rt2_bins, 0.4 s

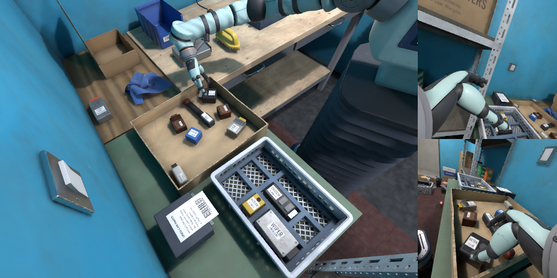R 267 -583 971, -13 45 -89, 90 42 8, 41, tips 13 3 105, 12 75 105, 5 37 62. L 489 72 1205, -17 -91 -37, -95 25 -18, 81, tips 13 10 103, 18 -89 104, 3 -89 105. Base. Camera 740 -234 1525, -42 -33 -84, -52 85 -7

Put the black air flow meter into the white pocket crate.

0 128 128 128 128 128 128 125 128 128 128 128 128 128 128 128 128 128 128 128 128 128 128 0 128 128 128 128 128 128 128 128 128 128 128 128
